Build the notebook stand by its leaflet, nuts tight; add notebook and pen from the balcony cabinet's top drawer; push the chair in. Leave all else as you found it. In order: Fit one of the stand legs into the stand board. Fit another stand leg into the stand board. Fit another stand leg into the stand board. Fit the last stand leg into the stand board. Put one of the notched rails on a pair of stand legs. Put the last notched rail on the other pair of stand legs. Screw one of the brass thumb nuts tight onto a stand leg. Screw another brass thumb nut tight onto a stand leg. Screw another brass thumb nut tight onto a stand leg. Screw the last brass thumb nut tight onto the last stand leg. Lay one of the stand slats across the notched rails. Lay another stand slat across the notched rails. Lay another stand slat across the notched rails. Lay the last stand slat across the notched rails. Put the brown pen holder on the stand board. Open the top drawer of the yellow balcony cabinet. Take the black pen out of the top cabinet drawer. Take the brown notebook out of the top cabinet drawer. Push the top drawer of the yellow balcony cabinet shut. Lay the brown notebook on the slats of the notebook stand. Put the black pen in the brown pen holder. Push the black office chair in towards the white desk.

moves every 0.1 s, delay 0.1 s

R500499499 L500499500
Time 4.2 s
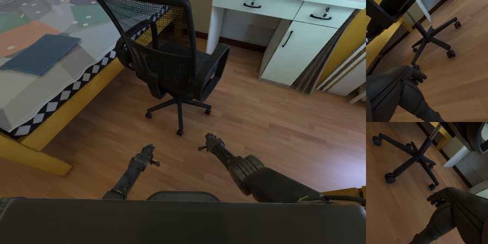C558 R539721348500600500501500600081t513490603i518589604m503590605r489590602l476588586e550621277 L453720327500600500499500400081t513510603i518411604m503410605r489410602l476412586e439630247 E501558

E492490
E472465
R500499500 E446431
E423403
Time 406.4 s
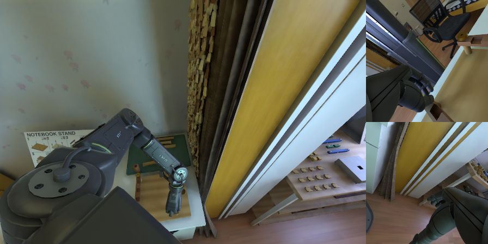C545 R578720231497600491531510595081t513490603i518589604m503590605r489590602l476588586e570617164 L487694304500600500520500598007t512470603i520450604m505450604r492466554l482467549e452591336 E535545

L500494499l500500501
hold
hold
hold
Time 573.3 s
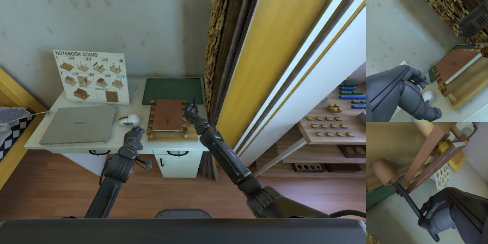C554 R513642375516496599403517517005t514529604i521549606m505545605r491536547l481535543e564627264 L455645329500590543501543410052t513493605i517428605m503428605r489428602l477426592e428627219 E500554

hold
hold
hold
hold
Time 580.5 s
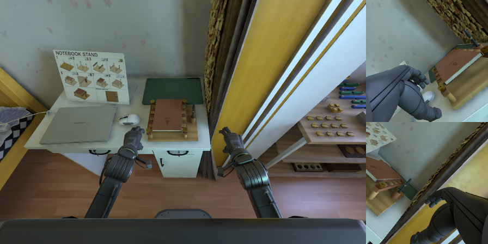C555 R542640324495588548491452587065t513500605i520578605m506578605r491534556l482533550e570626213 L455645329500590543501543410052t513493605i517428605m503428605r489428602l477426592e428627219 E500554

B477503500
B470505500
B464506500
B458507499
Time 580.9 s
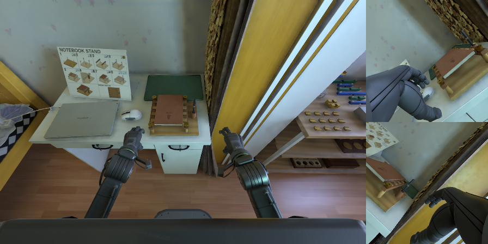C555 R542640324495588548491452587065t513500605i520578605m506578605r491534556l482533550e570625214 L455644328500590543500543410052t513493605i517428605m503428605r489428602l477426592e428627221 E500554

B453508499
B448510499
B443510500
R500499499 B438511500
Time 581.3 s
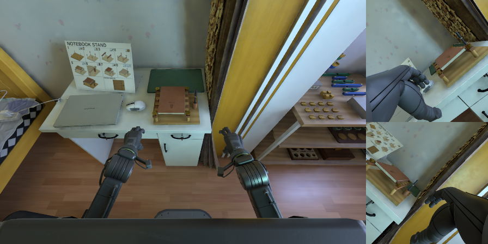C555 R542640324495588548491452587065t513500605i520578605m506578605r491534556l482533550e570625216 L455644328500590543501543410052t513493605i517428605m503428605r489428602l477426592e428627222 E500554

B434511500
L500499499 B431512499
B428512499
B426513499
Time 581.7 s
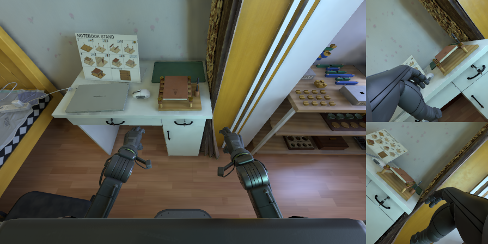C554 R542640325495588548491452587065t513500605i520578605m506578605r491534556l482533550e571626217 L455644329500590543501543410052t513493605i517428605m503428605r489428602l477426592e429627223 E500554

B425513500
B424513500
B424513500
B424513499
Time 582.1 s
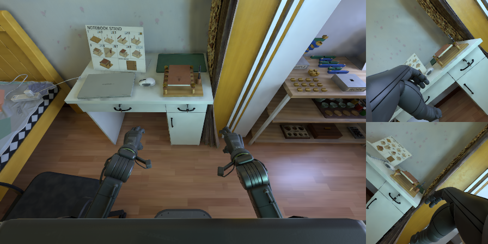C554 R542640325495588548491452587065t513500605i520578605m506578605r491534556l482533550e571626218 L455644329500590543501543410052t513493605i517428605m503428605r489428602l477426592e429627224 E500554

B425513499
B426513499
B429513500
B432512500
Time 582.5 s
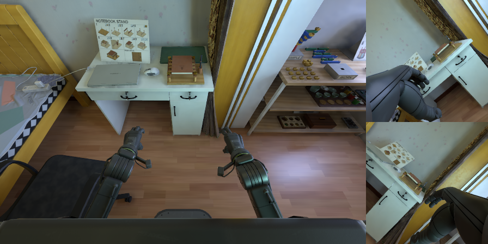C554 R542640325495588548491452587065t513500605i520578605m506578605r491534556l482533550e571626218 L455644329500590544501544410052t513493605i517428605m503428605r489428602l477426592e429627224 E500554

B436511499
B439510499
B444510500
B448509500
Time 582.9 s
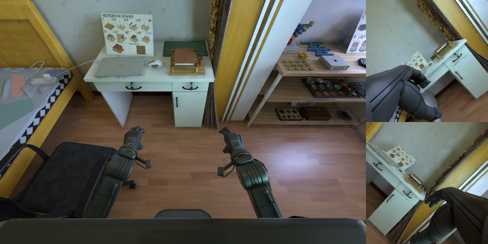C554 R542640325495588548491452587065t513500605i520578605m506578605r491534556l482533550e571626217 L455644329500590544501544410052t513493605i517428605m503428605r489428602l477426592e429627223 E500554

B454508499
B460507499
B466506500
B472505500
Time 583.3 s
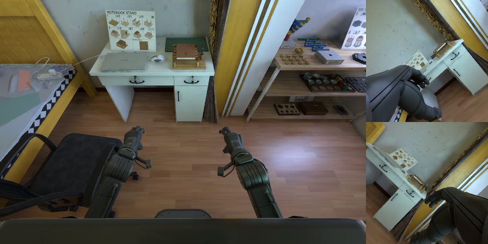C554 R542639325495587548491451587065t513500605i520578605m506578605r491534556l482533550e571626216 L455644329500590544501544410052t513493605i517428605m503428605r489428602l477426592e429627222 E500554

B479503500
B486502500
B492501500
B496502500
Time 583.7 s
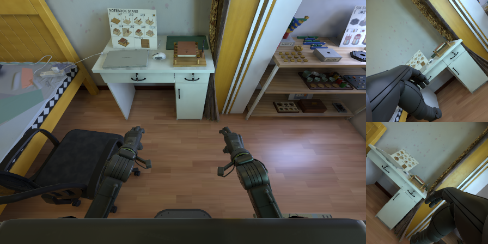C554 R542639325495587548491451587065t513500605i520578605m506578605r491534556l482533550e570626215 L455644329500590544501544410052t513493605i517428605m503428605r489428602l477426592e428627221 E500554

B493506500
B486512501
B477518502
B470523502
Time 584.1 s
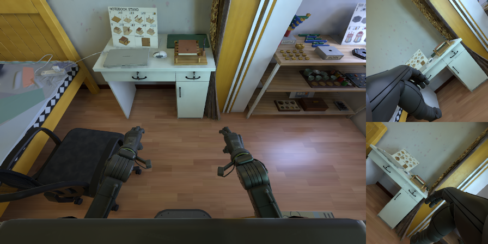C555 R542640324495588548491452587065t513500605i520578605m506578605r491534556l482533550e570625213 L455645328500590543500543410052t513493605i517428605m503428605r489428602l477426592e428627219 E500554

B464529502
B458533502
R499500500 B453537503
B449540504
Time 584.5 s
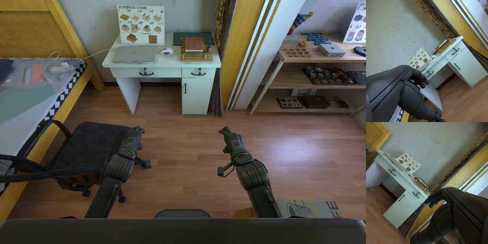C555 R542640324495588548491452587065t513500605i520578605m506578605r491534556l482533550e572625215 L455644329500590543501543410052t513493605i517428605m503428605r489428602l477426592e430627222 E500554

B446543504
B444545503
B442546503
B442546504
